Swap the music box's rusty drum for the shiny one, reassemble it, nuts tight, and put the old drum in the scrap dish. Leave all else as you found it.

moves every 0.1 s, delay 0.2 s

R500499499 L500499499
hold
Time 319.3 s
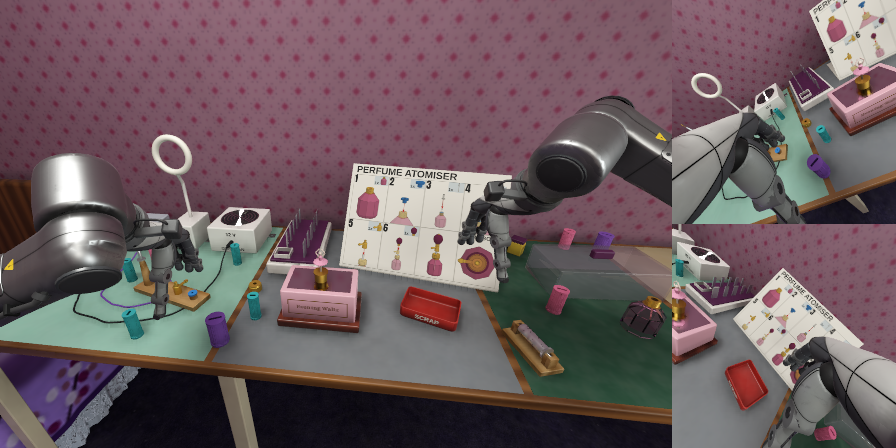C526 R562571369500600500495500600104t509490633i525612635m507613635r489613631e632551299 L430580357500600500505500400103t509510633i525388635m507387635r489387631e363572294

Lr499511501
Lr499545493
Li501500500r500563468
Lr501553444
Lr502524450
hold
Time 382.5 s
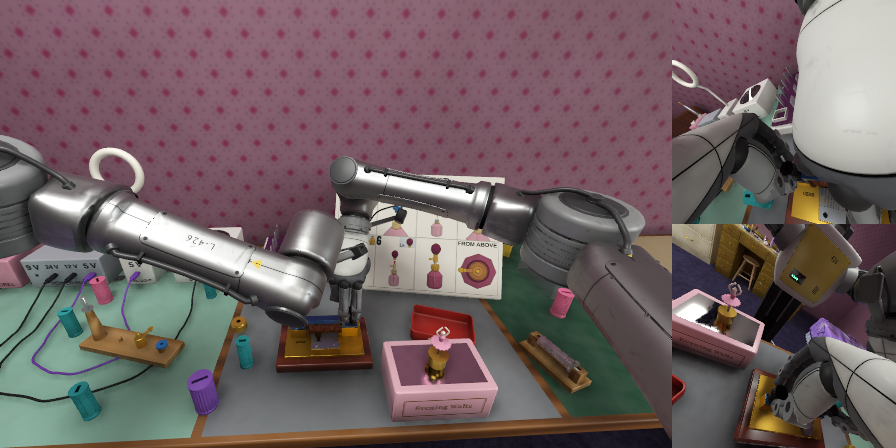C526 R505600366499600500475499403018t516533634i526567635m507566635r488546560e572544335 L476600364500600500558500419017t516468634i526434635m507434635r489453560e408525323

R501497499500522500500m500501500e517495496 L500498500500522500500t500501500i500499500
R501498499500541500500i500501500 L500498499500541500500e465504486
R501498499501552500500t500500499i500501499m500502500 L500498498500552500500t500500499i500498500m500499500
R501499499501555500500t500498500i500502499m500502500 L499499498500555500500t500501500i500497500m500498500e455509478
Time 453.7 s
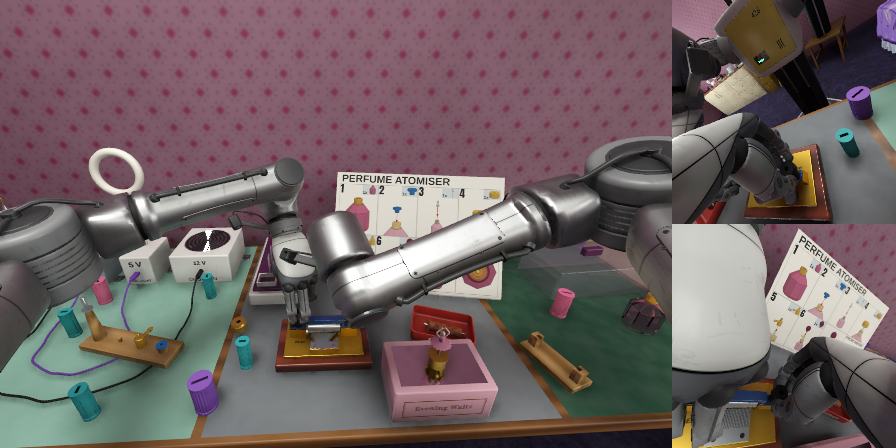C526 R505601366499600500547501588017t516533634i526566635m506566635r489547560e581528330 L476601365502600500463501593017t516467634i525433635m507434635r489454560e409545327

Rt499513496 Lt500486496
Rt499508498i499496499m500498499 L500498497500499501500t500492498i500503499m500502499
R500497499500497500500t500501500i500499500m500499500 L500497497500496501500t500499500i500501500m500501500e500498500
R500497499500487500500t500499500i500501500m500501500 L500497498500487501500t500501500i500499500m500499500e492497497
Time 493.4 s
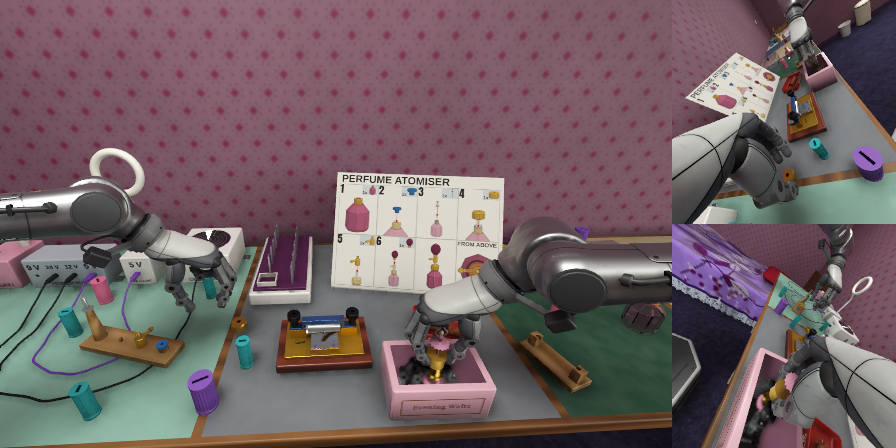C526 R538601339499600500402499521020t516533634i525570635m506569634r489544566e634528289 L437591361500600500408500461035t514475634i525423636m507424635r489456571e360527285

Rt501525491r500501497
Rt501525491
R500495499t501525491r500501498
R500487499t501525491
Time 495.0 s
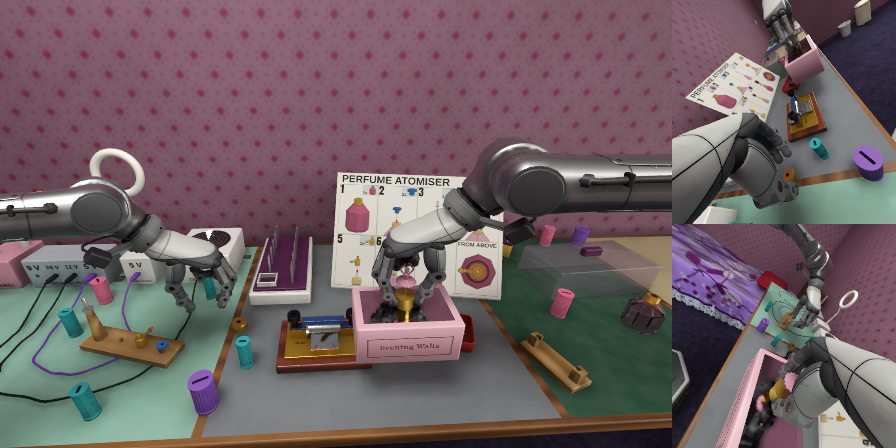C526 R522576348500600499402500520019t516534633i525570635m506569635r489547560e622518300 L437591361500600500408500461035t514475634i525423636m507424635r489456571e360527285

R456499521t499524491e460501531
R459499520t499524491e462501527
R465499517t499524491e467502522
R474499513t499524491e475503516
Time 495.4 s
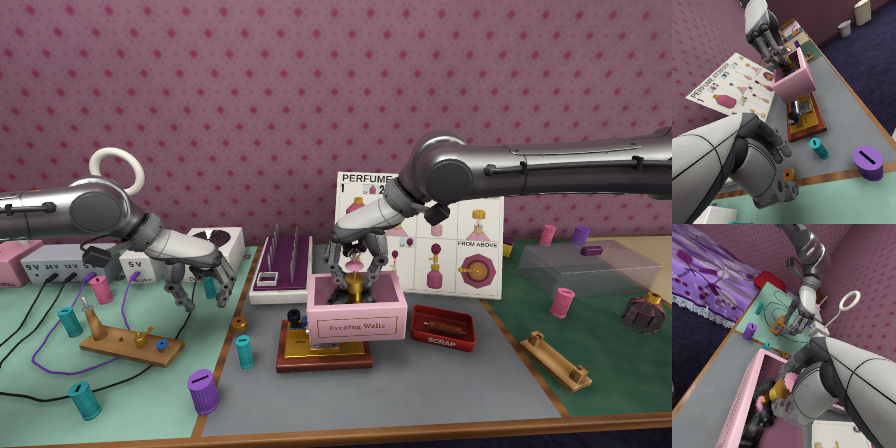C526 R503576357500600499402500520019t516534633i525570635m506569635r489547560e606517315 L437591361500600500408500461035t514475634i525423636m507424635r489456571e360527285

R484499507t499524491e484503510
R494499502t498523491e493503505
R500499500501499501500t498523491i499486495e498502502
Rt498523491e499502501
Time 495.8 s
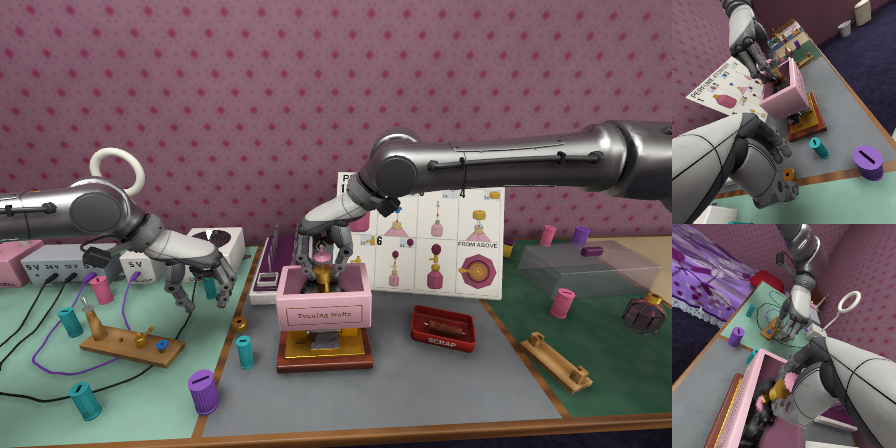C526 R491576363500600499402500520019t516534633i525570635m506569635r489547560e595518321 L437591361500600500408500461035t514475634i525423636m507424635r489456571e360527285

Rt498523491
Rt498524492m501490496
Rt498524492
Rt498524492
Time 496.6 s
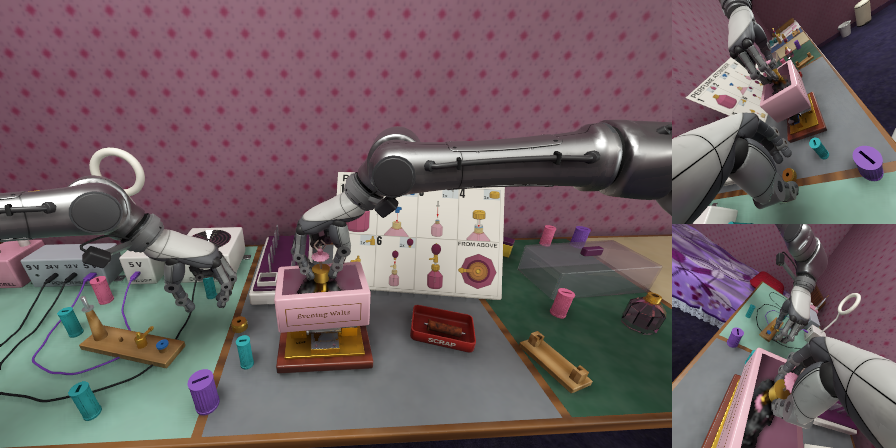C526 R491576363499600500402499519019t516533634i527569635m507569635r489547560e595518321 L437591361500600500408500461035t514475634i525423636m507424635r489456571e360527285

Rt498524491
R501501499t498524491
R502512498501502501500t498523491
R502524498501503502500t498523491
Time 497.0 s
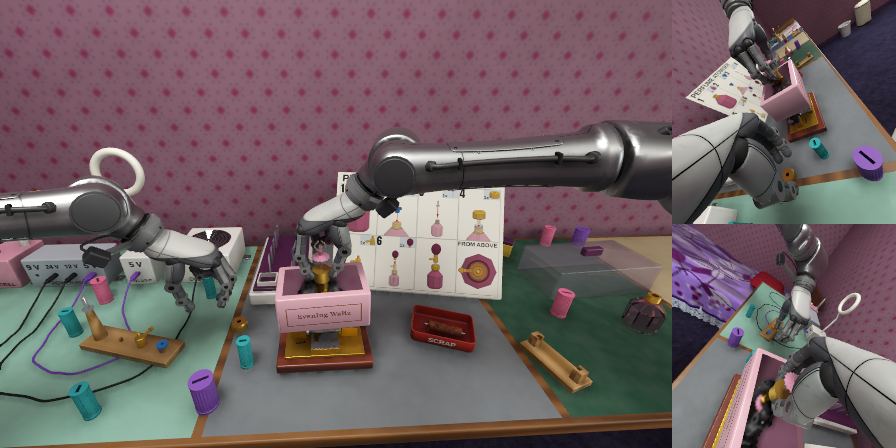C526 R491576363499600500402499519019t516534633i526569635m507569635r489547560e595518321 L437591361500600500408500461035t514475634i525423636m507424635r489456571e360527285

R502531499501503502500t498523491
R501530499t498523492
R501524499t498523492
R501516498t498523492
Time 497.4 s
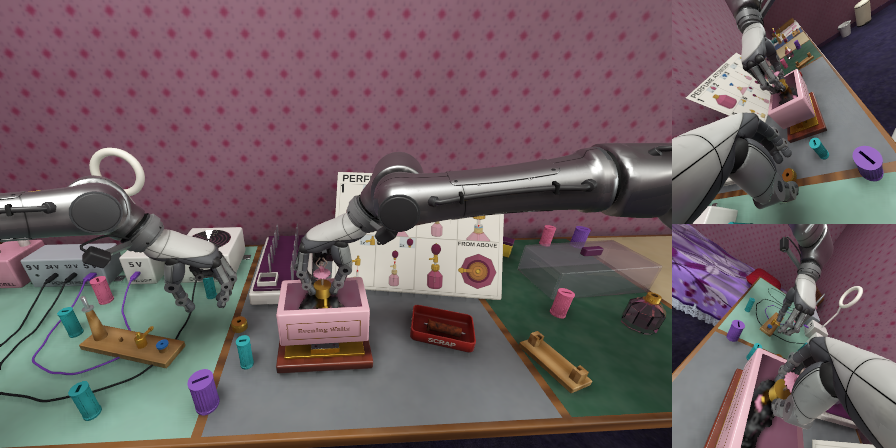C526 R491587363498600501403497523019t516534633i526569635m507569635r489547560e596522322 L437591361500600500408500461035t514475634i525423636m507424635r489456571e360527285

R501508498t498523492
Rt498524492
Rt498524492
Rt498524491
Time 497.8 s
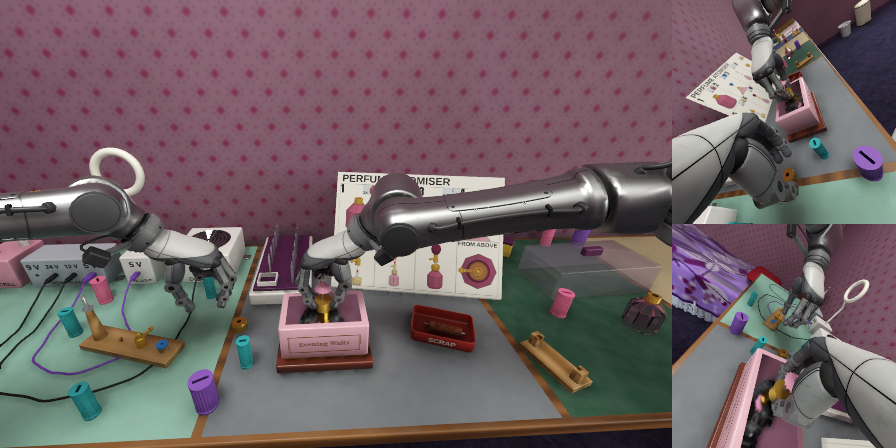C526 R491593363498600501403497523019t516533633i526569635m507569635r489547560e597526323 L437591361500600500408500461035t514475634i525423636m507424635r489456571e360527285

Rt498524491
R501499500t498524491
R501500501t498523491
R501501500t498523491e498500501
R501502499t498523491e498500501
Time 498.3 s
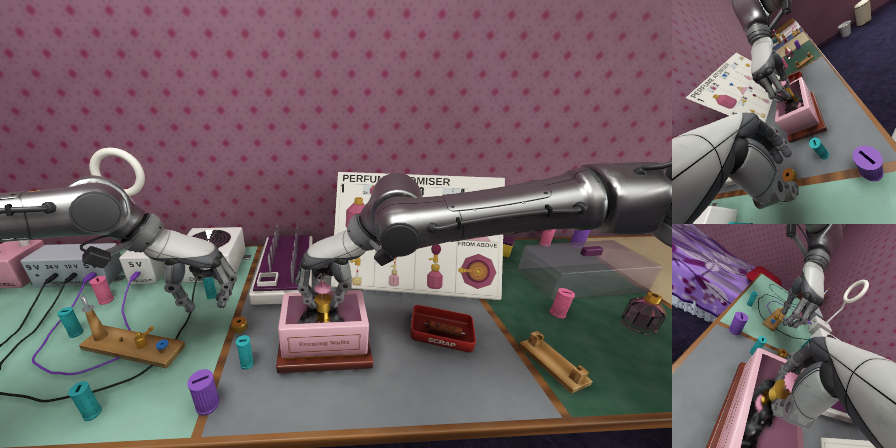C526 R491593364497600501403497523019t516534633i526569635m507569635r489547560e597526324 L437591361500600500408500461035t514475634i525423636m507424635r489456571e360527285

R501503498t498523492e498503502
R501504498t498523492e499505502
R501503499t498523492e498504502
Rt498523492e498503502
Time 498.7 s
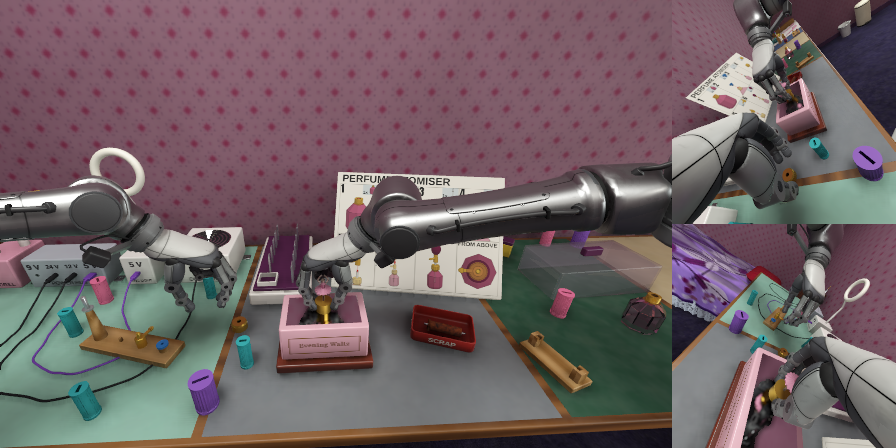C526 R491594364497600501403497523019t516534633i526569635m507569635r489547560e597526324 L437591361500600500408500461035t514475634i525423636m507424635r489456571e360527285

Rt498523492
Rt498523492
Rt498524492
Rt498524492
Rt498512497i499493498m500495498
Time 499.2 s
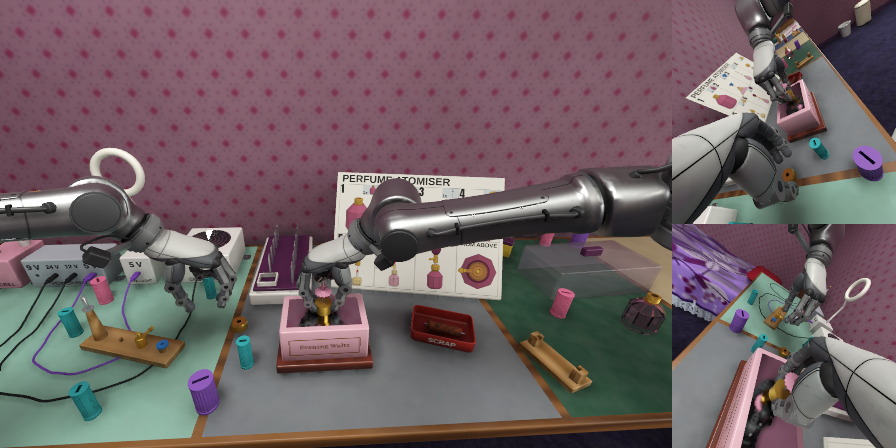C526 R491595364497600501403497523020t516533634i526569635m507569635r489547560e596527324 L437591361500600500408500461035t514475634i525423636m507424635r489456571e360527285

Rt500500499i500499500m500499500
Rt500499500i500501500m500501500
hold
Rt500501500i500501500m500501500
Rt500500499i500501500m500502500
Rt499496500i500505500m500505500
Rt498491500i499509500m500508500r500498505
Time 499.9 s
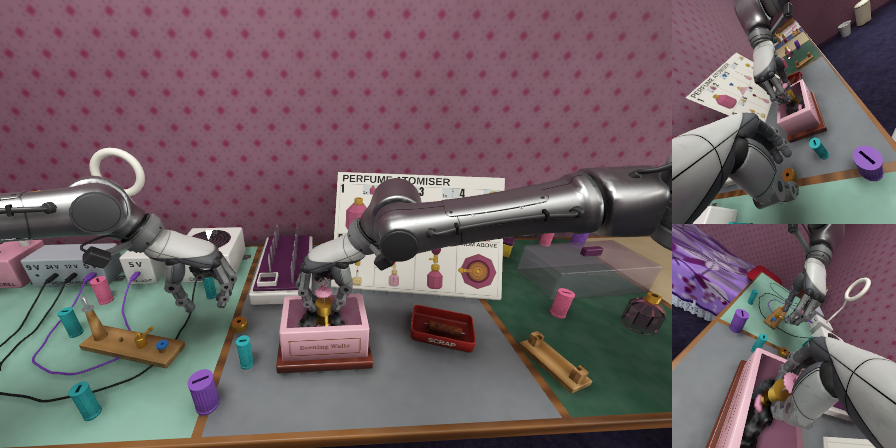C526 R491595364497600501403497523024t515531634i527571635m507570635r489547560e596527324 L437591361500600500408500461035t514475634i525423636m507424635r489456571e360527285

Rt498490500m500508500
Rt499494500r500499506
Rr500499506
Rr500499505
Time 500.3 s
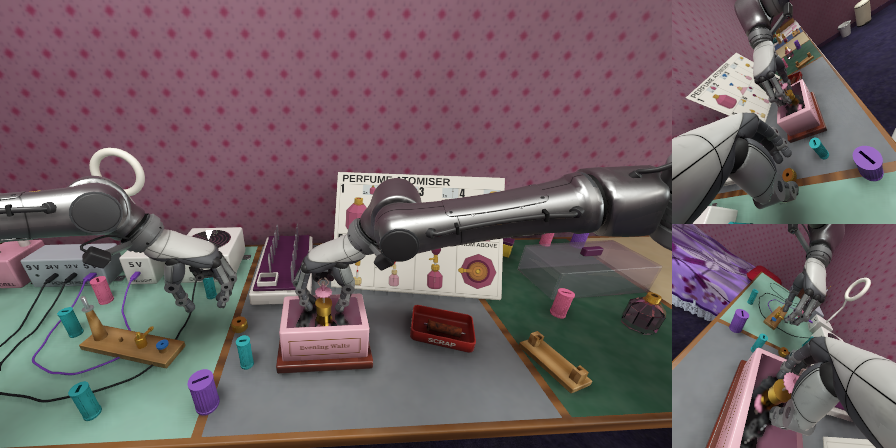C526 R491595364497600501403497523041t514522634i526580635m507579635r489545565e596527324 L437591361500600500408500461035t514475634i525423636m507424635r489456571e360527285

Rr500499504
hold
hold
hold
R500492499
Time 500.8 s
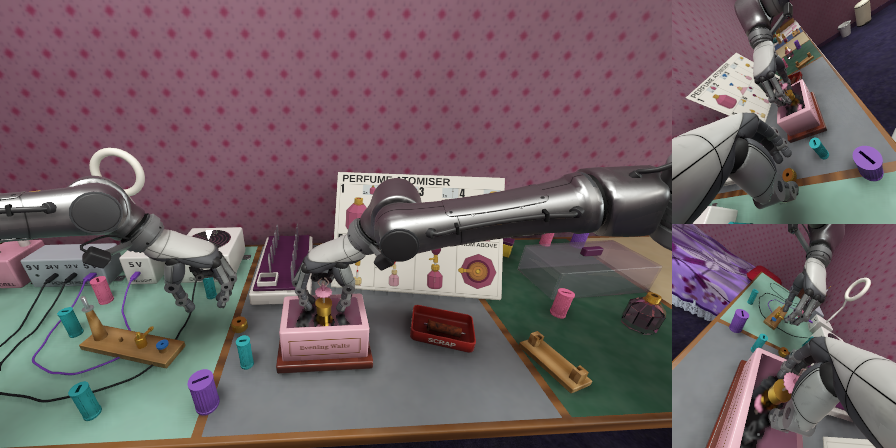C526 R491595364497600501403497523043t514521634i526580635m507580635r489544571e596527324 L437591361500600500408500461035t514475634i525423636m507424635r489456571e360527285

R500480499
R501467499
R501458498e499482494
R506456499e502481492
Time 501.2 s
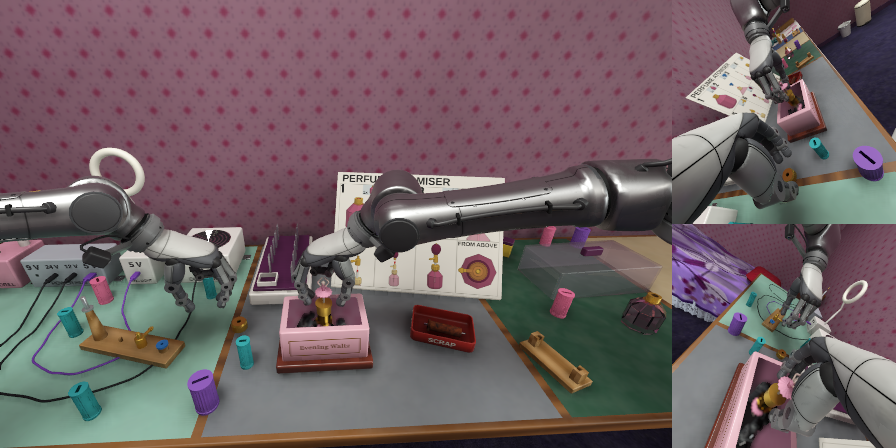C526 R491590364497600501403497523043t514521634i526580635m507580635r489544571e597525323 L437591361500600500408500461035t514475634i525423636m507424635r489456571e360527285

R513459499500499500500e507485490
R527471500e517493487
R543487502e528502483
R554497503e535508480
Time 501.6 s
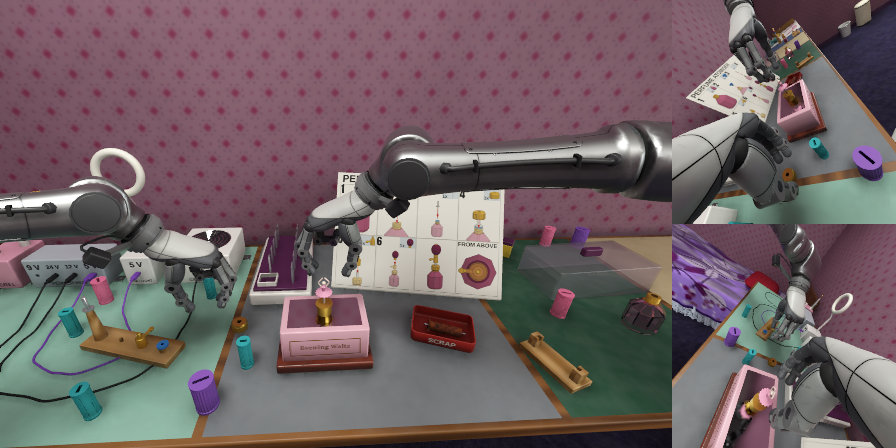C526 R495573364497600502402497522043t514521634i526580635m507580635r489544571e599518320 L437591361500600500408500461035t514475634i525423636m507424635r489456571e360527285

R557502502e535510478
R555501502e531509478
R552501502e528509478
R545501502e522507482
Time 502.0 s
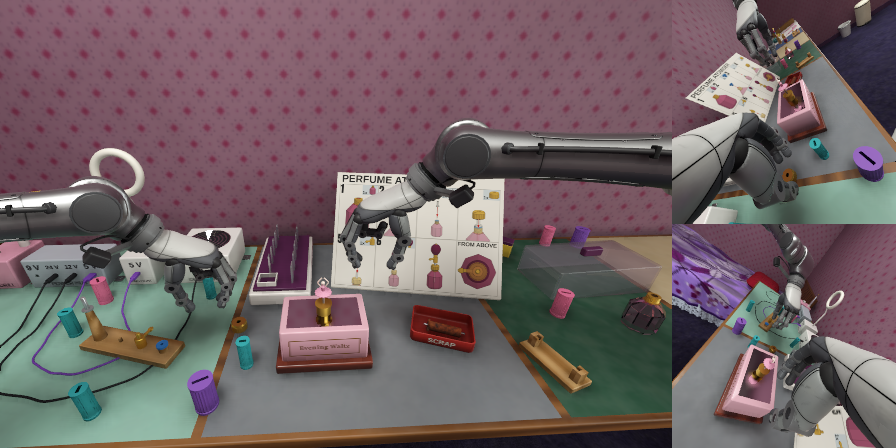C526 R516572365497600502402496522043t514521634i526580635m507580635r489544571e612519311 L437591361500600500408500461035t514475634i525423636m507424635r489456571e360527285

R535501501
R522500500
hold
R501499499
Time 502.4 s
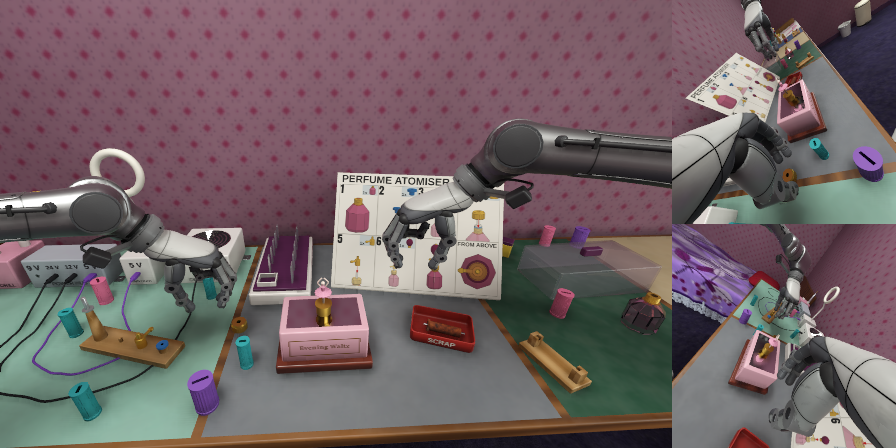C526 R533573366497600502402496522043t514521634i526580635m507580635r489544571e622522302 L437591361500600500408500461035t514475634i525423636m507424635r489456571e359527285

hold
hold
hold
hold
hold
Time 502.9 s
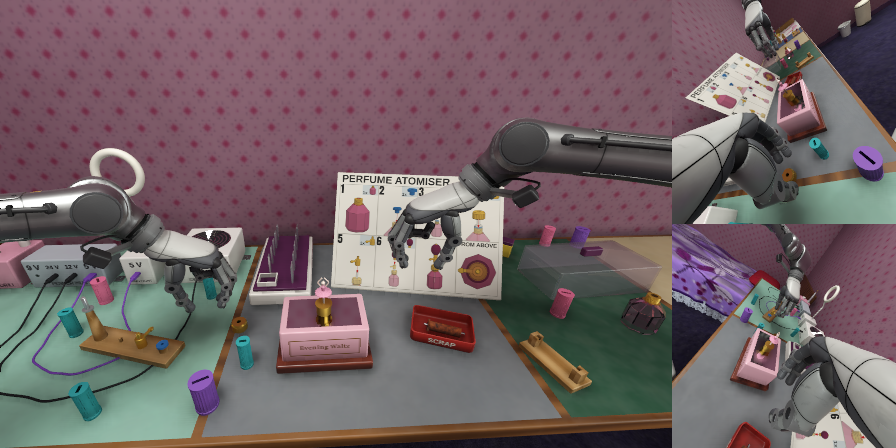C526 R535572366497600501402497522043t514521634i526580635m507580635r489544571e623522301 L437591361500600500408500461035t514475634i525423636m507424635r489456571e360527285

R499500500
hold
R500499499
hold
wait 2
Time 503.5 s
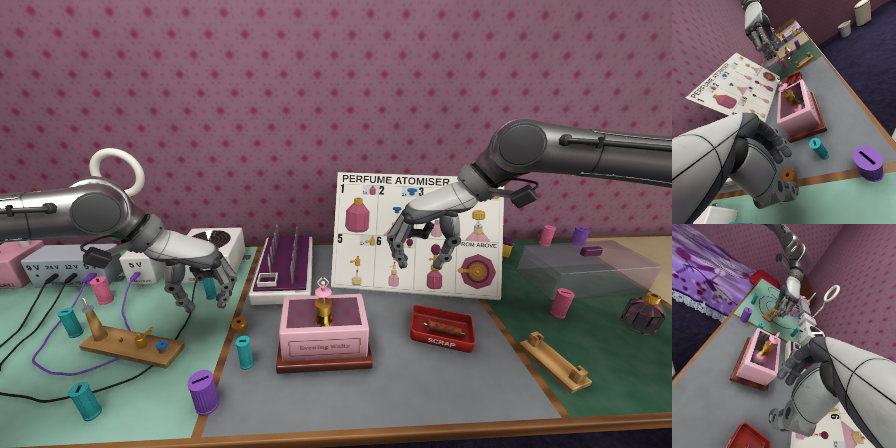C526 R534573366497600501402497522043t514521634i526580635m507580635r489544571e623522301 L437591361500600500408500461035t514475634i525423636m507424635r489456571e360527285

hold
hold
hold
hold
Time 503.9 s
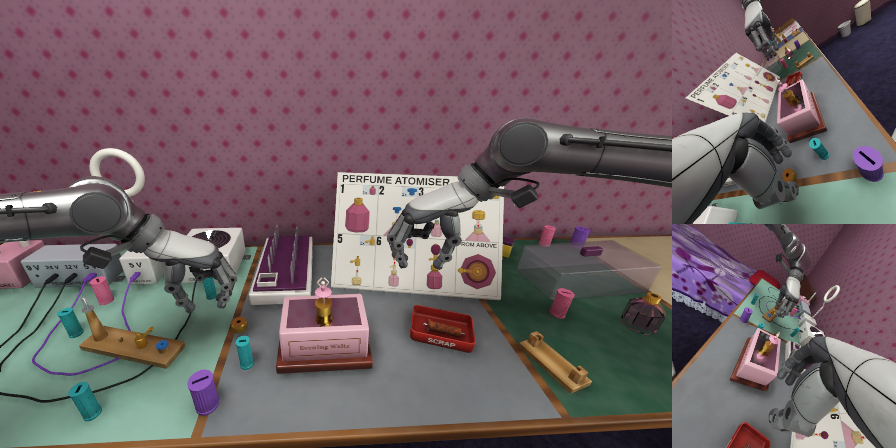C526 R534572366497600501402497522043t514521634i526580635m507580635r489544571e623522301 L437591361500600500408500461035t514475634i525423636m507424635r489456571e360527285

hold
hold
hold
hold
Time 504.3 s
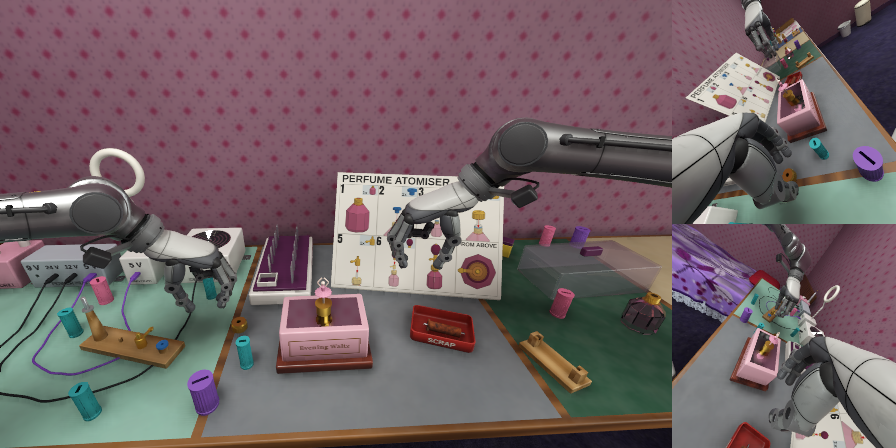C526 R534572366497600501402497522043t514521634i526580635m507580635r489544571e623522301 L437591361500600500408500461035t514475634i525423636m507424635r489456571e360527285

done
